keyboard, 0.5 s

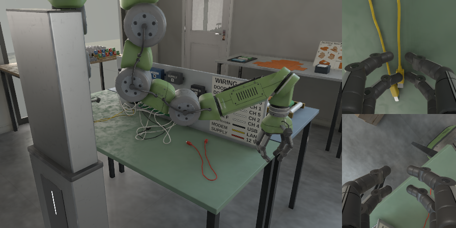R 339 479 821, 0 100 0, -100 0 -9, 24, tips 19 -20 147, 18 20 147, -18 20 147, -18 -20 147. L -475 640 1488, 5 98 22, 25 20 -95, 17, tips 18 16 146, 18 -16 147, -18 -1 141, -18 18 146. Base. Camera 665, 0 37 93, 100 0 0

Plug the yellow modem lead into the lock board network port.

L> f4 w1 k11 q1 j8
